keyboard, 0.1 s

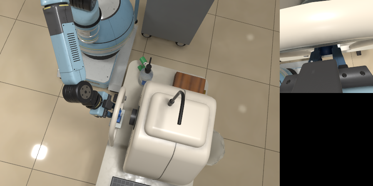R -2 1063 259, 61 78 -14, -22 0 -98, 29. Camera 1355, 9 95 31, 100 -9 0

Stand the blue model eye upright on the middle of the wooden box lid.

> a4 r1 w2 k1 l3 x28
